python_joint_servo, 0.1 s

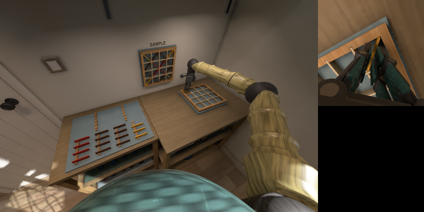R joints 88 42 87 67 93 87 -37, 923 -360 873, -3 3 -100, 89 -46 -4, 10. Torso joints 609. Base. Camera 132 -10 1461, 71 -8 -70, -11 -99 0
arm.servo_j([1.538, 0.727, 1.519, 1.173, 1.615, 1.512, -0.647])
arm.gripper.move(0.010)
torso.move(0.609)
base.move(0.000, 0.000, 0.000)

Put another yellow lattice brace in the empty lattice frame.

arm.servo_j([1.560, 0.742, 1.517, 1.264, 1.621, 1.528, -0.624])
